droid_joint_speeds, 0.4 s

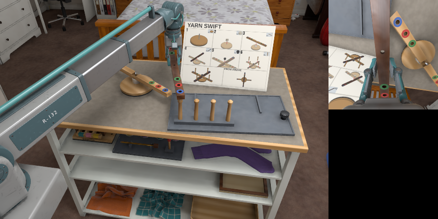R joints 25 96 187 187 0 -96 -40, 804 -347 165, 0 0 -100, -26 97 0, 29. Torso joints 633. Base. Camera -293 -534 778, 76 17 -62, 18 -98 -4

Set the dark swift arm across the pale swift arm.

[-0.21, 0.00, -0.010, -0.010, 0.00, -0.01, 0.91, 1.00, 0.000, 0.000, 0.000, 0.000]
